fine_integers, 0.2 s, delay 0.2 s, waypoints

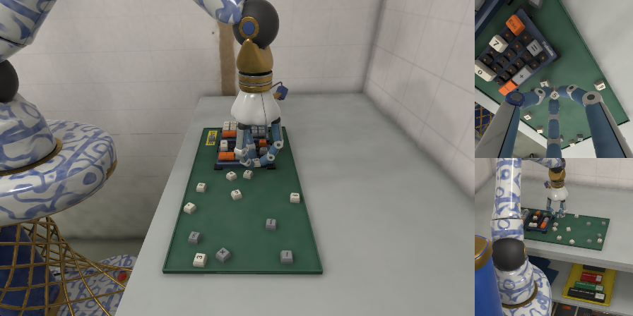R 569 -14 61, 0 -1 -100, 37 -93 1, 14, tips 0 -14 146, 14 8 147, -14 8 147. Base. Camera 554 -497 372, -4 84 -54, 100 3 -3
56855,-1429,6111,30807,5830,-15,1425,0,-1381,14627,1375,780,14665,-1370,778,14654,0,0,0

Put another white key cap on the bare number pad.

54060,5592,6162,31027,4431,-51,6,0,-1111,14533,875,680,14465,-947,517,14432,20,6,-7
